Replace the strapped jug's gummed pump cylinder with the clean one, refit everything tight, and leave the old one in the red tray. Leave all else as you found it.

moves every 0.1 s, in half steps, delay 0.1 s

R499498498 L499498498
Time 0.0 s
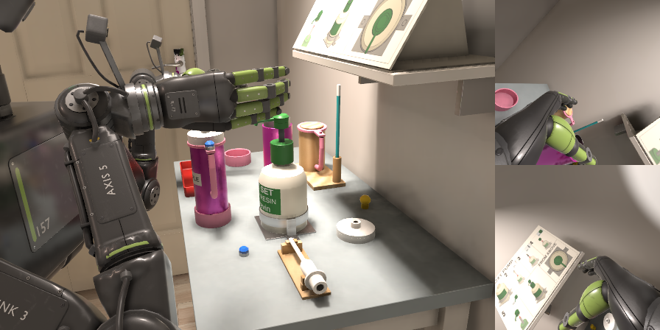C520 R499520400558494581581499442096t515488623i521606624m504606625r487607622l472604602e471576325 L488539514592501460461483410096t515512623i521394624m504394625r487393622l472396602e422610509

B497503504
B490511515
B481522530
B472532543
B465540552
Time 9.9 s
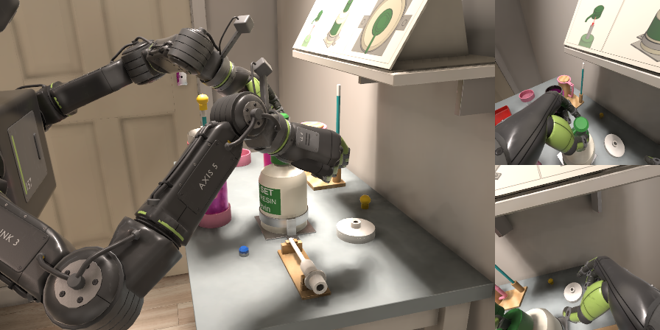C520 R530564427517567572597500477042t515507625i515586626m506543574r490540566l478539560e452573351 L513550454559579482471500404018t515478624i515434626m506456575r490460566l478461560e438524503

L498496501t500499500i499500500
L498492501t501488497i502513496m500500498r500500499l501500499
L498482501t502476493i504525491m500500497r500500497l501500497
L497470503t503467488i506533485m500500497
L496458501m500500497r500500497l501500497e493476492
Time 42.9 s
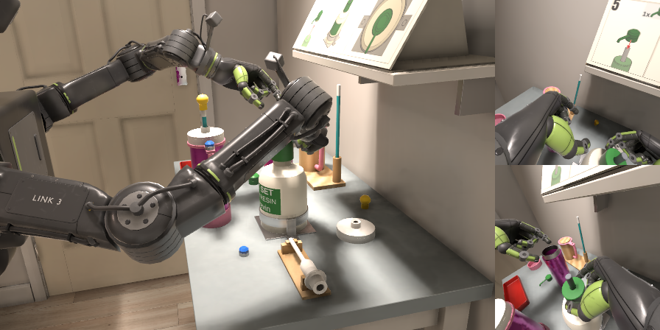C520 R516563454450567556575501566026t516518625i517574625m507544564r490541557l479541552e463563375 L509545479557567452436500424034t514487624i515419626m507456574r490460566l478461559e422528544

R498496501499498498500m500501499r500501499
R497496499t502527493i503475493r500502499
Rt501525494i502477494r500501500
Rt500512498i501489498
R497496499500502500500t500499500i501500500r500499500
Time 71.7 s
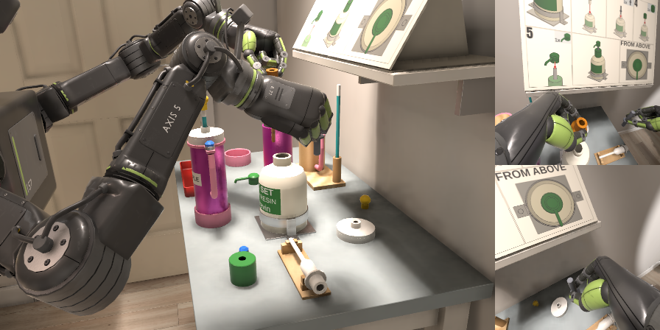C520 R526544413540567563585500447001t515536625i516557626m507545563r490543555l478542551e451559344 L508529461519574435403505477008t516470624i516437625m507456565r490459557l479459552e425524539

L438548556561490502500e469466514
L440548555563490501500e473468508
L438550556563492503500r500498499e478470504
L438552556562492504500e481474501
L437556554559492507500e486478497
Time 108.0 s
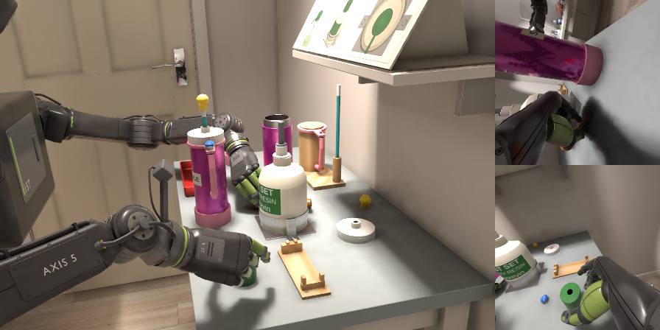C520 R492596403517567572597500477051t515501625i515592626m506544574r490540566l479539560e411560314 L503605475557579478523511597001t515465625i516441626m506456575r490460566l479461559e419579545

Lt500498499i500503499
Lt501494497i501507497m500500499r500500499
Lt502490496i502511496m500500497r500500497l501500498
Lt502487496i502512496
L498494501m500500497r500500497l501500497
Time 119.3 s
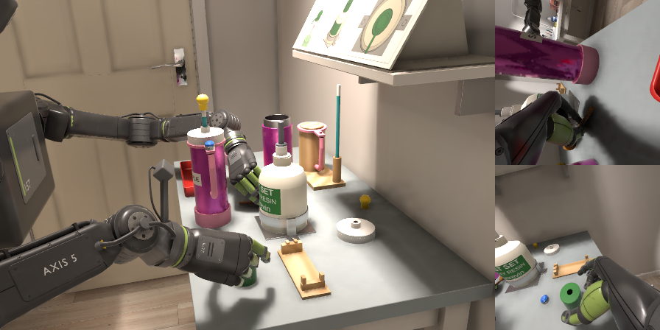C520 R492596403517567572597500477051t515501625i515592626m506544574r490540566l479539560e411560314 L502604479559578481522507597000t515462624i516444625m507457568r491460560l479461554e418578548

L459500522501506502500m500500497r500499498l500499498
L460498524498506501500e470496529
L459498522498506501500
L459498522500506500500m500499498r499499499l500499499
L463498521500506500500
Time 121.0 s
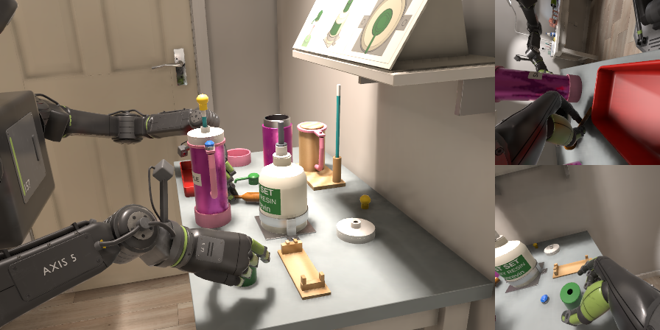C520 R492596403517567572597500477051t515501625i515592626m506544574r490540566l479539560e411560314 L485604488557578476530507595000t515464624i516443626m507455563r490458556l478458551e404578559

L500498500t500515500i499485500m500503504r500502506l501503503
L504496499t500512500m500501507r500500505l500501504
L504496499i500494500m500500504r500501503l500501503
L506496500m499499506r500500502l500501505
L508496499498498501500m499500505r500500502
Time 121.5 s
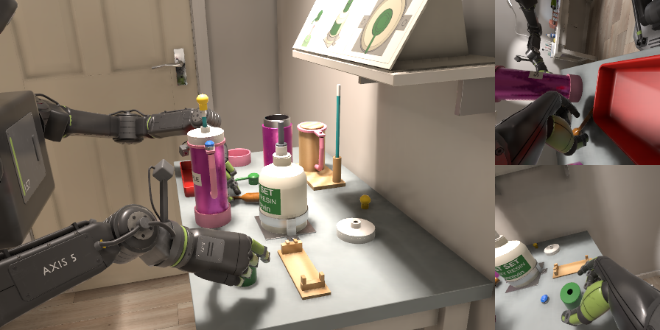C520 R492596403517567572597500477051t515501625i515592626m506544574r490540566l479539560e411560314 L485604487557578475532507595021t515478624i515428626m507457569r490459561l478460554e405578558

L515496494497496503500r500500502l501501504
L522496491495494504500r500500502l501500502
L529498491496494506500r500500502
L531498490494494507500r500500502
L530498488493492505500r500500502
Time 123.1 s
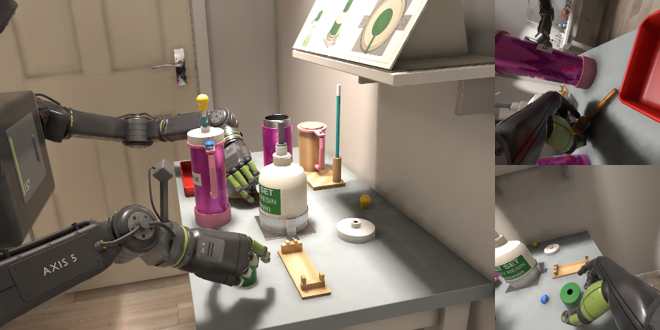C520 R492596403517567572597500477051t515501625i515592626m506544574r490540566l479539560e411560314 L498604484553581474522516596016t515475624i515431625m506457574r490460566l479461559e414579551

Lt500497500i500505500
Lt500496500i500505500
Lt500499500i500501500
Lt501493498i501508497r500500499l500500499
Lt501486496i502516495m500500497r500500497l500500498
L498496501t502479493i503521492l501500497
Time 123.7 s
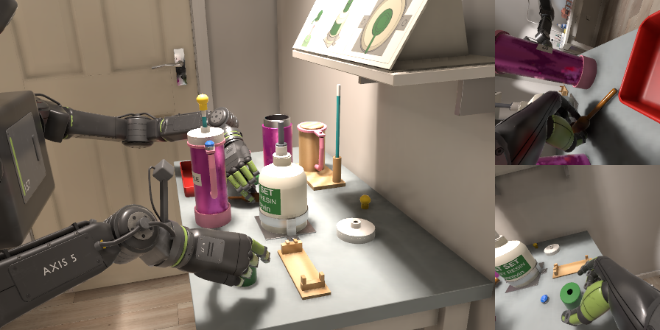C520 R492596403517567572597500477051t515501625i515592626m506544574r490540566l479539560e411560314 L498604484553581474522516596010t515472624i516436626m506457574r490460566l479461559e414579551

L498492501m500500497r500500497
L498482501t502479493i504520492m500500497r500500497l501499497
L498472501m500500497r500500497
L498468501m500500497r500500497l500500498e504480505
L498470501m500500497r500500497l500500498
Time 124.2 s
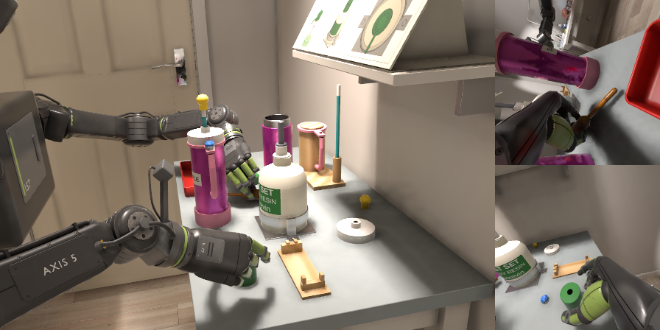C520 R492596403517567572597500477051t515501625i515592626m506544574r490540566l479539560e411560314 L498601484553581474522516596008t515471624i517438625m506457569r490460561l479460555e415578551

L499478503
L498486501m500500497r500499497l500499498
hold
hold
Lm500499498r499499499l500499499
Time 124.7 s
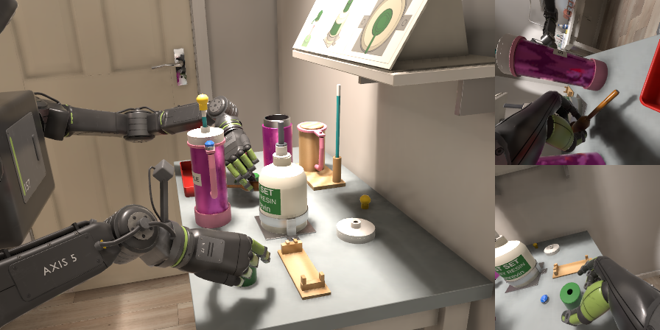C520 R492596403517567572597500477051t515501625i515592626m506544574r490540566l479539560e411560314 L497596484553581474522516596008t515471624i518438625m506457565r491459557l479460552e415575551

hold
L496498501
L491494504500496500500t503480493m500499499r500498499
L478486511503490501500
L452468521506476504500
L427452528507462508500
L409438535509450512500
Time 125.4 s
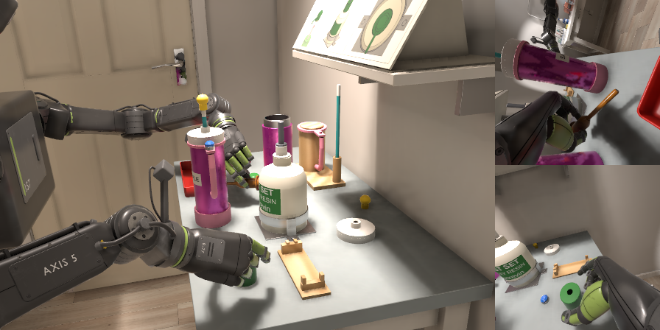C520 R492596403517567572597500477051t515501625i515592626m506544574r490540566l479539560e411560314 L493594486553582481514514598009t515470624i518438625m506455562r490457556l478459551e411573556

L403436538510446513500t504480494
L400434536511444513500
L403438538511444513500
L416448539509444512500
L433464539508442510500
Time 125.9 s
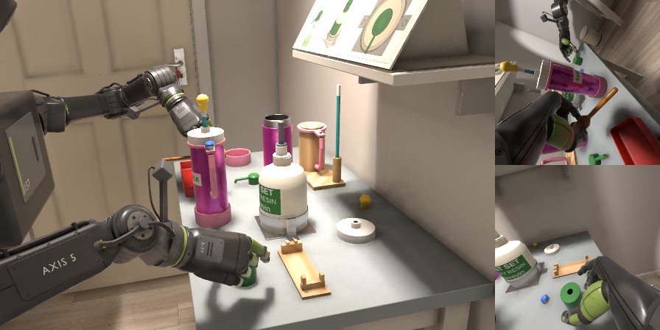C520 R492596403517567572597500477051t515501625i515592626m506544574r490540566l479539560e411560314 L467578497546588514465503594009t516471624i518438625m506455562r490457556l478459551e394559569

L459488539508440505500
L484506541510440503500
L496518540509438501500e524488491
L501520540508438499500
L501520540508438499500
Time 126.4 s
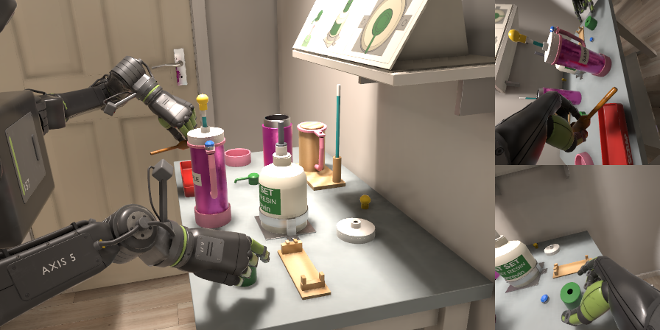C520 R492595403517567572597500477051t515501625i515592626m506544574r490540566l479539560e411560314 L457577510525587543418496556009t516471624i518438625m506455562r490457556l478459551e394553570

L501522542508438499500
L501522542510438498500
L501522542510438498500e540496480
L501522542510438498500e533474481
L504522544510440498500e528466485
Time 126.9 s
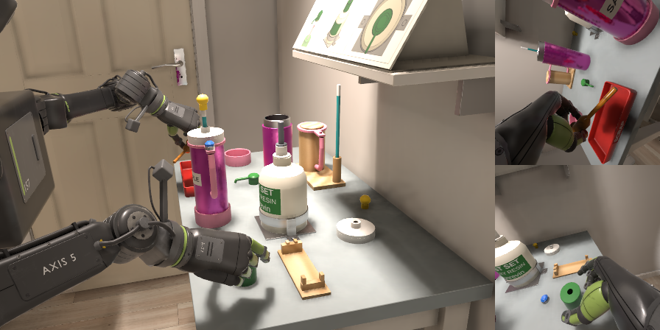C520 R492596403517567572597500477051t515501625i515592626m506544574r490540566l479539560e411560314 L456583522498583556400496503009t517471624i518438625m506455562r490457556l478459551e403551565

L501522536507450497500e521470488
L500524528506464498500e516478487
L500532517502480499500e508484493
L498538507500492500500e506494493
L498534501e506496493
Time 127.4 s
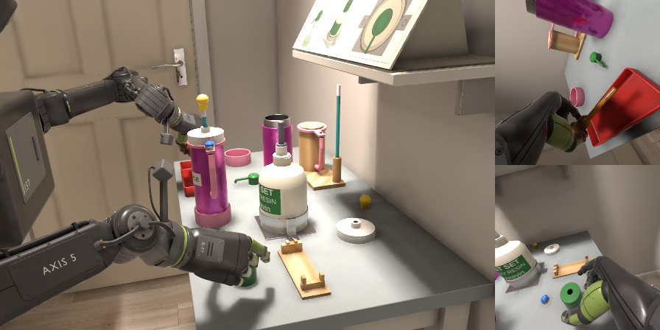C520 R492596403517567572597500477051t515501625i515592626m506544574r490540566l479539560e411560314 L457590530480581555405498469009t517471624i518438625m506455562r490457556l478459551e406546563

L498520501500500500500e503494497
L500508500
hold
hold
hold
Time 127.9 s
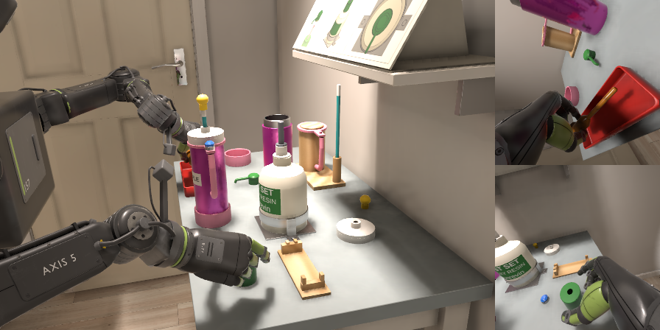C520 R492596403517567572597500477051t515501625i515592626m506544574r490540566l479539560e411560314 L457594529479581555405498468009t517471624i518438625m506455562r490457556l478459551e407545562

L499500503
L499502503e498490501
L498504501e501486497
L498506501502502499500e501488497
L498508501e500492500
L498510501e503494497
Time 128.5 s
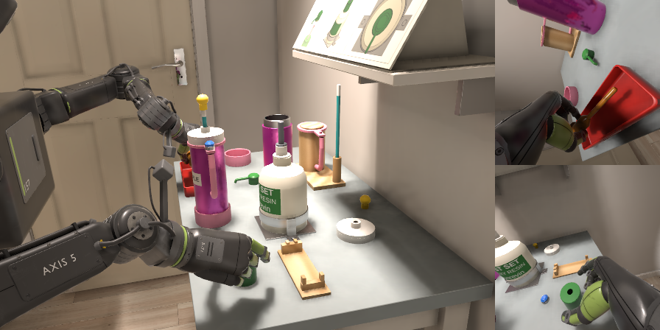C520 R492596403517567572597500477051t515501625i515592626m506544574r490540566l479539560e411560314 L457596530480580556405498469009t517471624i518438625m506455562r490457556l478459551e407543562

L500508500500502500500e500490500
L498510501e501490497
L498510501t504479493i501520493e503496497
L498508501500502500500e500500500
L498510501e500502500
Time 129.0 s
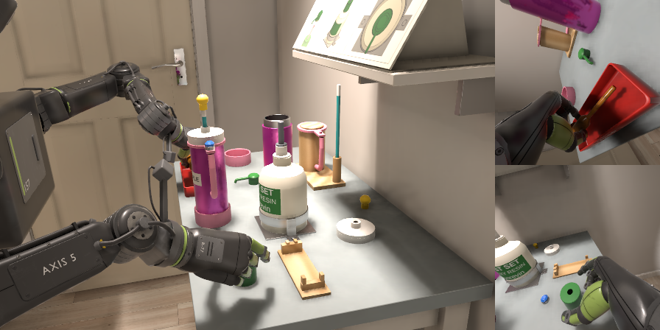C520 R492595403517567572597500477051t515501625i515592626m506544574r490540566l479539560e411560314 L457598529480580557405498470009t518471624i516438625m506455562r490457556l478459551e407542561

L498510501
L500508500500502500500t500480493
L499510503
L499510503501502502500t499481494i504521492
L498508501
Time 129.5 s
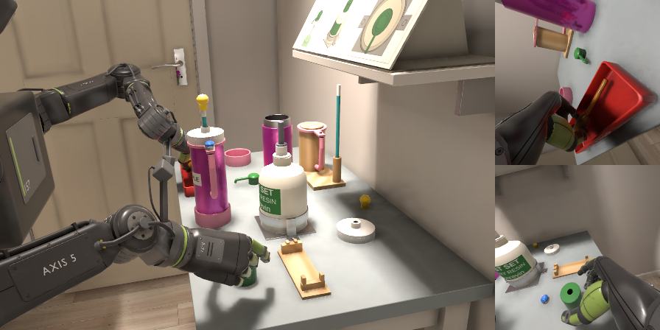C520 R492596403517567572597500477051t515501625i515592626m506544574r490540566l479539560e411560314 L457601530481580557404498471009t519470624i515437626m506455562r490457556l478459551e408543561

L498506501
L498506501t499481494
L500506500
L500504500
L498504501
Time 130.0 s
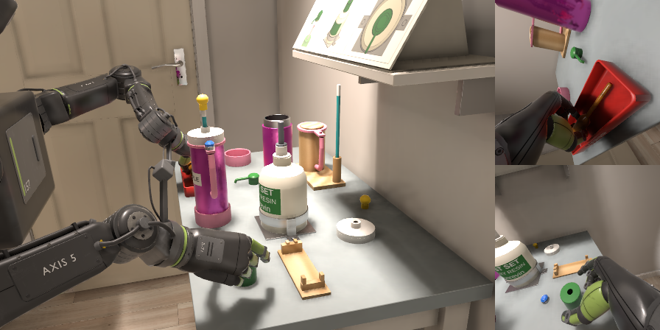C520 R492596403517567572597500477051t515501625i515592626m506544574r490540566l479539560e411560314 L457604530481580557404497472009t517470624i517437626m506455562r490457556l478459551e408544561

L498504501
L498504501
L498498501
L498498501500500500500
hold
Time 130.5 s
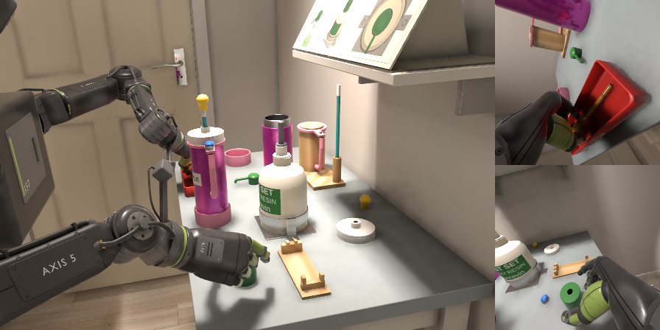C520 R492596403517567572597500477051t515501625i515592626m506544574r490540566l479539560e411560314 L457604529481580557404497472009t517470624i517437626m506455562r490457556l478459551e408544561

hold
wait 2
Lt500487496i501514495
Lt500497499i500503499
Lt500502500i500498500
Lt500504500i501497500
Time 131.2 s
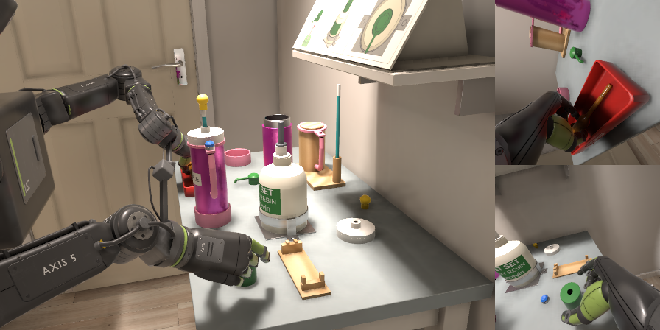C520 R492596403517567572597500477051t515501625i515592626m506544574r490540566l479539560e411560314 L457604530481580557404497472010t516471624i516436626m506455562r490457556l478459551e408544561

Lt500506500i501493500m500500501r500501501l500500501
Lt499506500i499493500m500501505r500502504l500500503
Lt499507501i499492500m500502507r500501503l500501503
Lt499508501i498491500m500502508r500502506l501502505
Lt499509501i498491500m500500506r500501504l501502504
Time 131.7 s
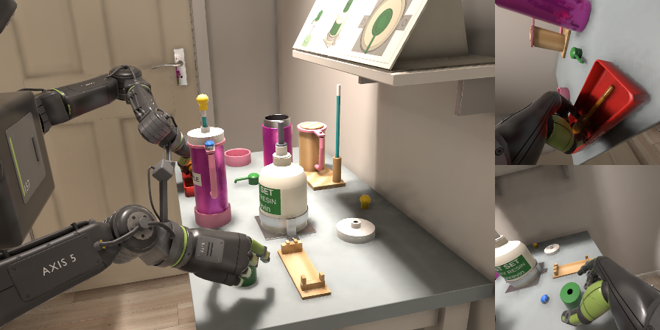C520 R492596403517567572597500477051t515501625i515592626m506544574r490540566l479539560e411560314 L457604529481580557404498472012t516473624i516434625m506457568r490458559l478459554e408544561

Lt499510501i498490501m500500505r500500504l500500503
Lt499511501i498490501m500500502r500500502l500500502
L499498503t500512501i499490501m500500502r500500502l500500502
L499494503t500513501i499490501r500500502
L499482503i499489501r500500502
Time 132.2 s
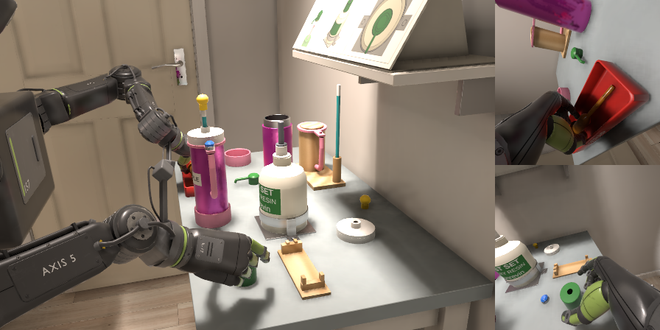C520 R492596403517567572597500477051t515501625i515592626m506544574r490540566l479539560e411560314 L457603529481580557404498472014t515474624i515432625m506457573r490459564l478461559e408544561

L499470503t500513501
L498458501t500507501r500501501
L500452500t500494500i501505500
L500456500t501484497i502514497m500500497r500500497l501500498e495474498
L500466500t501476494i503522494r500500497e495470498
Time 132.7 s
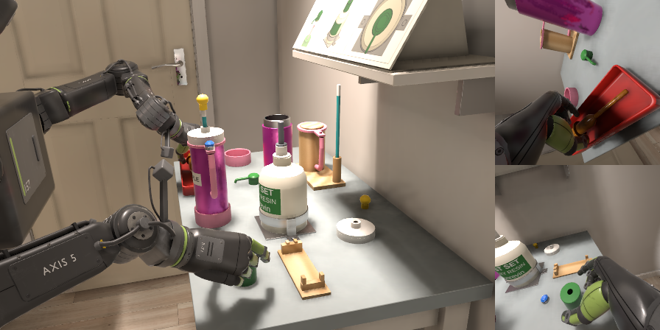C520 R492596403517567572597500477051t515501625i515592626m506544574r490540566l479539560e411560314 L457594530481580557404497472021t515478624i515428625m506457574r490460566l478461559e407540562

L498478501t499502500i499498500m500500499r500500499l501500500e495470498
L498488501m500500502r500500502l500500502e499480496
hold
Lt500505501
hold
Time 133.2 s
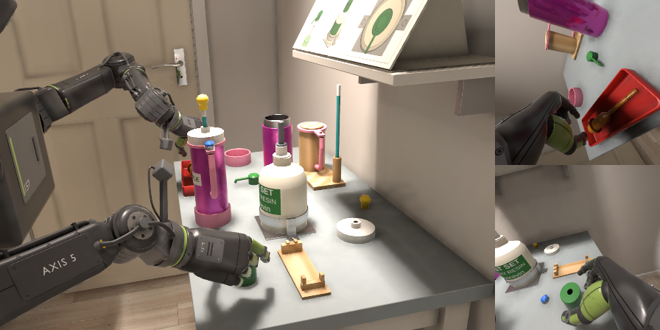C520 R492596403517567572597500477051t515501625i515592626m506544574r490540566l479539560e411560314 L456590530481580558404497472018t514476624i515430625m506457574r490460566l479461559e406535561

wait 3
L500500500
hold
hold
R500506504t500501500i500499500 L504492500497498497500t500504500i500497500
R502514510t500510500i500489500 L514480497492496490500i500496500
R503520514 L533458491481492479500
R503522514t500510500i500490500 L553436486471488468500
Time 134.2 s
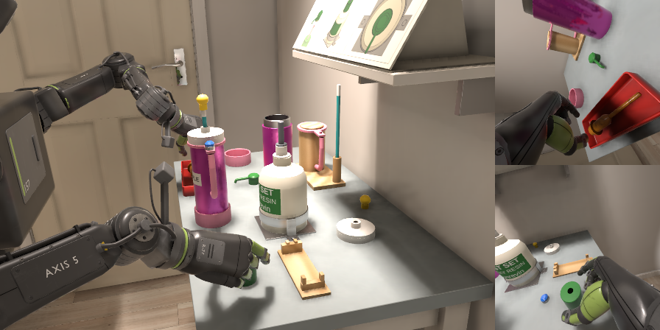C520 R492597404517567572597500477048t515504625i515589626m506544574r490540566l479539560e412561315 L458589529483582555404499471022t515479624i515427625m506457574r490460566l479461560e406535561

R502518512t500509500i500489500 L566422483463486461500
R501512508t500509500i500490500 L572416481460484458500e492486501
R500506504t500509500i500494500 L572414481457484456500e495486498
Rt500504499i500493498 L570414477457484456500e502490495
Rt501518496i502478494m500500498r500500498l500501498 L570422471457482456500e512494491
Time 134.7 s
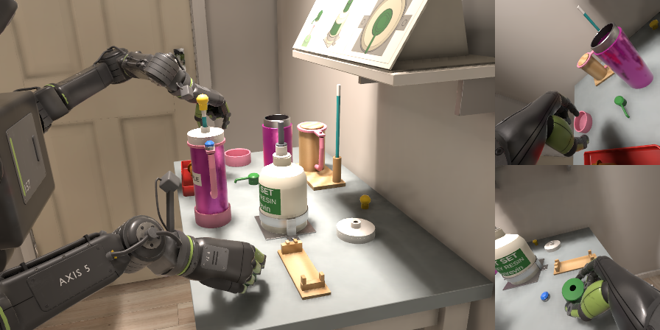C520 R493602406517567572597500477028t515516625i515575626m506544574r490540566l479539560e414565316 L476569523508597524412518455024t515480624i515425625m506457574r490460566l479461560e404531561

Rt503532490i505465487m500500497r500500497l501500497 L568432461456482459500
Rt503538488i506463486m500500497l501500497 L562450439452482465500
Rt503540487i505462485m500500497r500500497l501501497 L554466419449484468500
Rt503539487m500500497r500500497l501500498 L554476406448484471500e548508464
Rt503538488m500500497l500500498 L552480403447482473500e554510456
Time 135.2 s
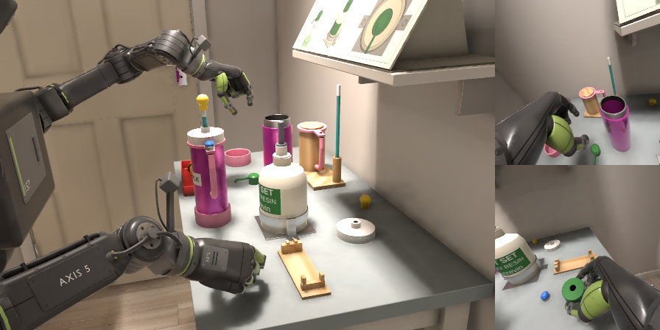C520 R493602406517567572597500477026t515517624i515572625m506544571r490540563l479539556e414566316 L495553507539591486429520433024t515480624i515425625m506457574r490460566l479461560e411531556

Rt503534490i506466488m500500497r500500497l500500498 L547482407449484475500e551514455
R498496501t502530491i505469490m500500497l500500498 L541484418455486477500e544518459
R498492501t502527493i505472492m500500497r500501497l500501498 L528488444468490484500e533514468
R498482501t501524494i505475493m500500497l500501498 L514492469483494489500e517508483
R498462501t500522495i503477494 L503496490493498494500
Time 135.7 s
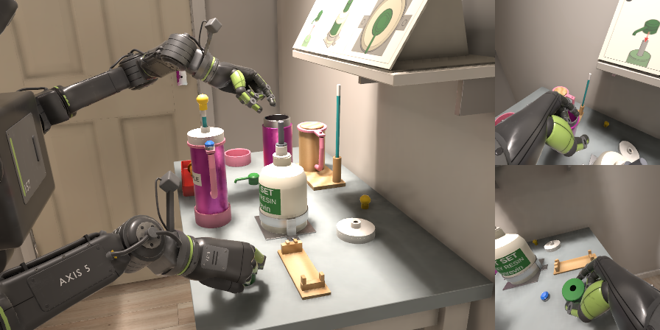C520 R493601406517567572597500477026t515517624i515572625m506544566r490540558l479540553e414565316 L507549483559569458441501419024t515480624i515425625m506457574r490460566l479461560e423535545

R497448503i502478494m500501498r499501499l500501499
R499444503t501523495i502476494
R501442502500498500500t502525494i503475493r500501499l500501499
R505422502500496500500t503527494i504473492r500501499
R510398503500496500500
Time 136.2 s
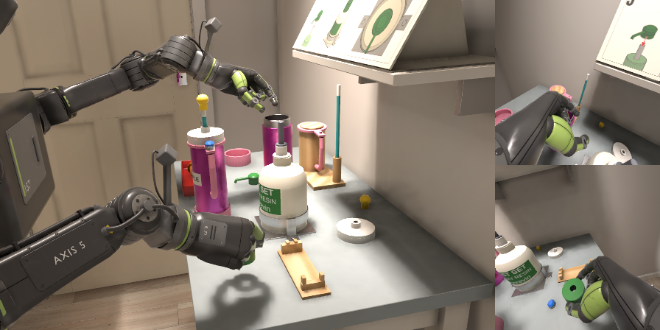C520 R493589406517567572597500477027t514517624i515573625m506545563r490542557l478541551e414562316 L508548482561567457442500419024t515480624i515425625m506457574r490460566l479461560e424535545

R510380503498494501500t502527494r500501499
R510374505498494501500
R513376510498492501500e556490528
R515386522498490501500e569488540
R523410549499482498500e585496559
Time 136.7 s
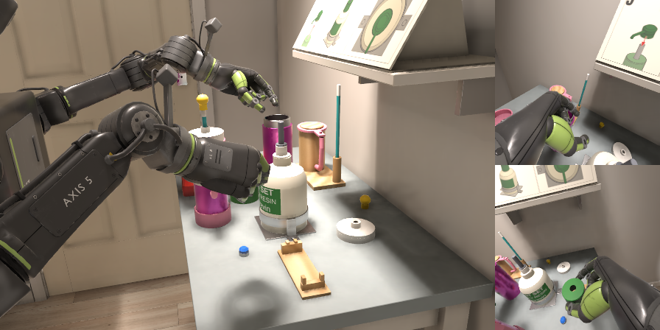C520 R496560407513568572598501482027t514517624i516573625m506545563r490543556l478542551e424560321 L508548482561567457442500419024t515480624i515425625m506457574r490460566l479461560e424535545

R532440578502474499500
R542460602502470499500
R544468614502468499500
R544474618502466499500
R545476616501466497500t503528493i503472491
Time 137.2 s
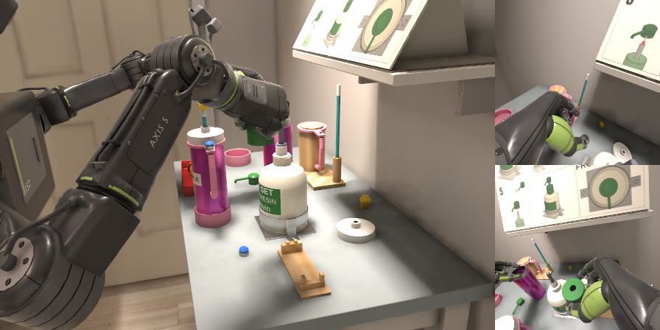C520 R505543428495568574600501506027t514517624i516573625m506545563r490543556l478542551e448559342 L508548482561567457442500419024t515480624i515425625m506457574r490460566l479461560e424535545

R541476606501468497500
R535482591502474499500
R524492562504480499500t503527494i504473492
R514504531504482499500
R508522510502472499500t502526494i504474492
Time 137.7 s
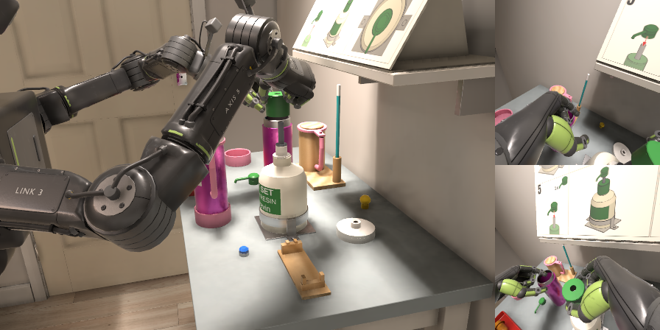C520 R514539453475567570594501533027t515517624i514572625m506545563r490543556l478542551e461554368 L508548482561567457442500419024t515480624i515425625m506457574r490460566l479461560e424535545

R505538502500460500500
R505546502499454498500t501525495i504475493
R505544502501456497500
R501530502502470499500
R498514501500484500500i504476493
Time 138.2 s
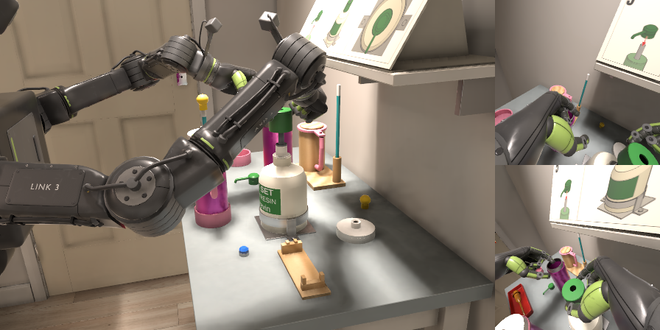C520 R516549454451567556575500566027t515516624i514572625m506545563r490543556l478542551e464555380 L508548482561567457442500419024t515480624i515425625m506457574r490460566l479461560e424535545

R497502499499494498500
hold
R498498501500500500500
hold
hold
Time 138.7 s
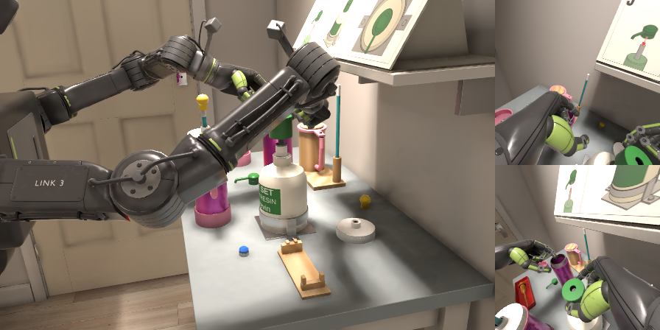C520 R516551454449567554572500569027t515516624i514572625m506545563r490543556l478542551e464555381 L508548482561567457442500419024t515480624i515425625m506457574r490460566l479461560e424535545

R497498499
R497500499
R497502499
R498504501
R498506501501500502500
R498506501
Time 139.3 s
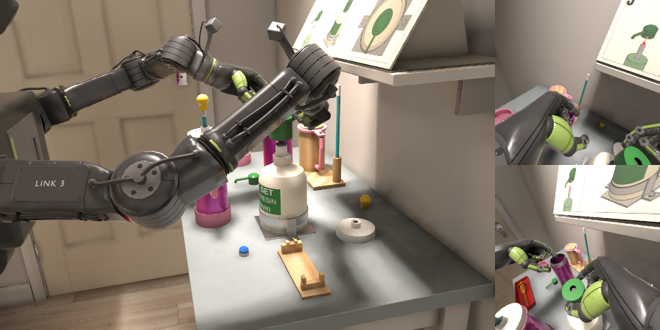C520 R516551454449567554572500569027t515516624i514572625m506545563r490543556l478542551e464555381 L508548482561567457442500419024t515480624i515425625m506457574r490460566l479461560e424535545

R498506501
R498506501
R497508499
R497508499
R497508499
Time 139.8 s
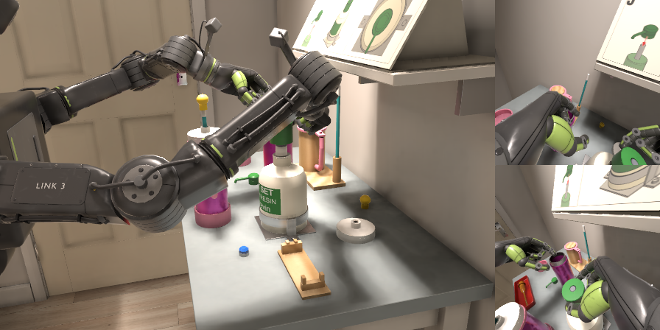C520 R516554455448566554572500569027t515516624i514572625m506545563r490543556l478542551e464557381 L508548482561567457442500419024t515480624i515425625m506457574r490460566l479461560e424535545

R498510501
R498510501
R498508501
R497508499
R497508499
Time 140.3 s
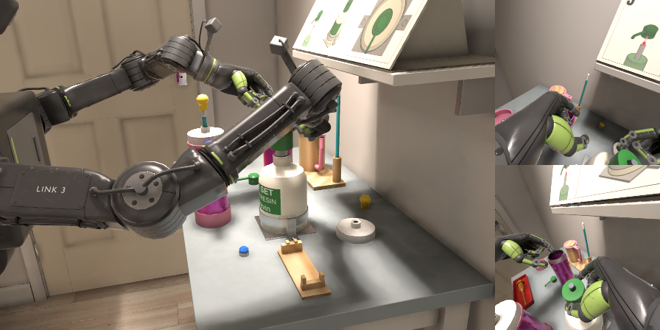C520 R516557455448566554572500569027t515516624i514572625m506545563r490543556l478542551e463559381 L508548482561567457442500419024t515480624i515425625m506457574r490460566l479461560e424535545

R497508499
R498508501
R498510501
R498510501
R497508499
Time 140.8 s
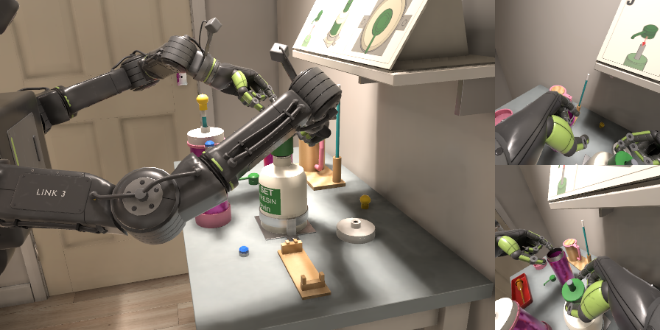C520 R516560455448566554572500569027t515516624i514572625m506545563r490543556l478542551e463561380 L508548482561567457442500419024t515480624i515425625m506457574r490460566l479461560e424535545

R497508499e500500496
R497508499
R497506499
R497504499
R498498501t501526494i504475493
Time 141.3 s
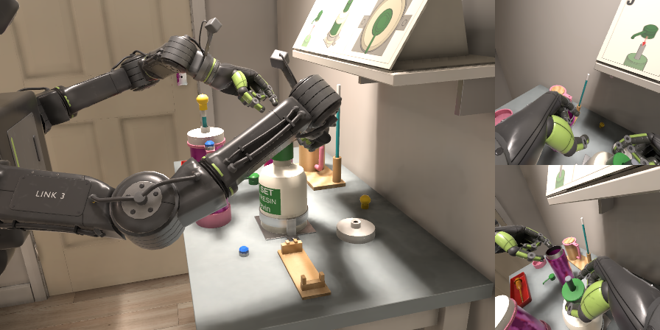C520 R516562455448566554572500569027t515516624i515572625m506545563r490543556l478542551e463562379 L508548482561567457442500419024t515480624i515425625m506457574r490460566l479461560e424535545

hold
hold
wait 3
Rt501527493i503474492
R496498500500504500500t501531492i504470490
R495498498500514500500t501532491
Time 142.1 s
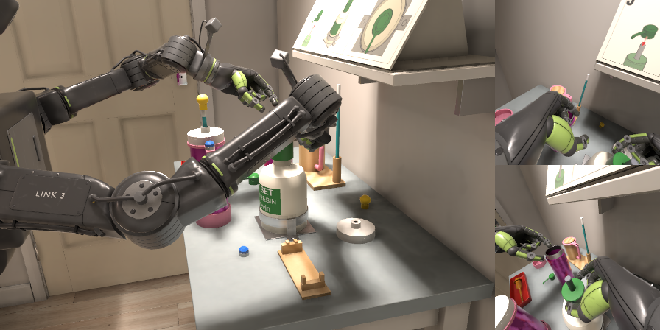C520 R516562455448566554572500569027t515516624i515572625m506545563r490543556l478542551e463562379 L508548482561567457442500419024t515480624i515425625m506457574r490460566l479461560e424535545

R494498496499526498500
R493500494499546498500i503469489
R492500495500564500500
R487502494500570500500e476528438
R485504495498576501500t502529492i505471490e481526462
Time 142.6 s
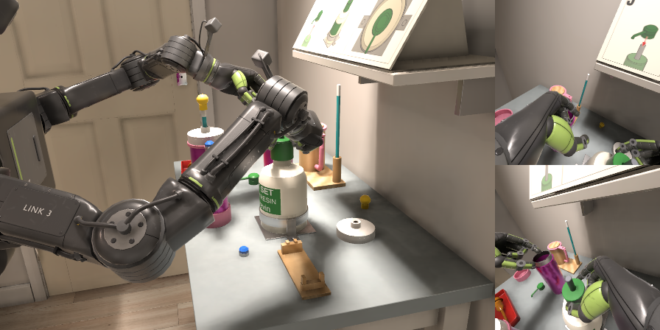C520 R516562454468567567591500542027t514517624i514572625m506545563r490543556l478542551e459568366 L508548482561567457442500419024t515480624i515425625m506457574r490460566l479461560e424535545

R484504498498580501500t502527493i505471491e491518488
R483504500498586501500t502526494i505472492
R484504502498596501500
R484502504498594501500e527478575
R487500505499570498500e522476569
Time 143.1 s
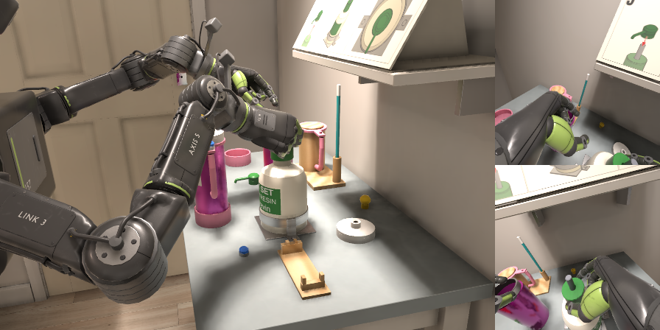C520 R515562454524567570594500467026t515518624i516573626m506545563r490543556l478542551e458571366 L508548482561567457442500419024t515480624i515425625m506457574r490460566l479461560e424535545

R493500505497540499500t501527493i503470490e514482546
R496500501498516501500e506492526
Rt501528493i503469490
Rt502529492i504468489
hold
